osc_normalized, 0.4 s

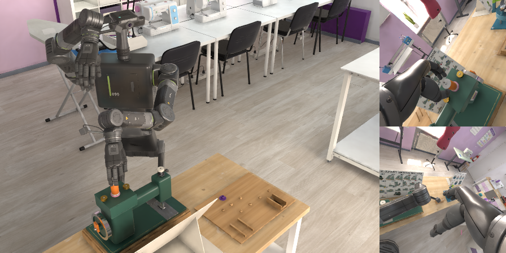R 504 8 667, 0 1 -100, 100 0 0, 96, tips 15 -12 123, 21 106 124, 4 106 125, -13 107 122, -28 104 102. L 675 80 349, 0 0 -100, -96 -27 0, 34, tips 15 -22 124, 24 -72 126, 7 -72 125, -10 -40 66, -21 -39 59. Base. Camera 1805 440 1280, -85 -5 -52, -6 100 -1

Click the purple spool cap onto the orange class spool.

[0.000, 0.000, 0.000, 0.000, 0.000, 0.000, -1.00, 0.000, 0.000, 0.000, 0.000, 0.000, 0.000, 0.000, 0.000, 0.000, 0.000, 0.000, 0.000, 0.000, 0.000, 0.000, 0.003, 0.002, 0.067, 0.000, 0.000, 0.000, 0.29, 0.000, 0.000, 0.000, 0.000, 0.000, 0.000, 0.000, 0.000, 0.000, 0.000, 0.000, 0.000, 0.000, 0.000, 0.000, 0.000, 0.000, 0.000]
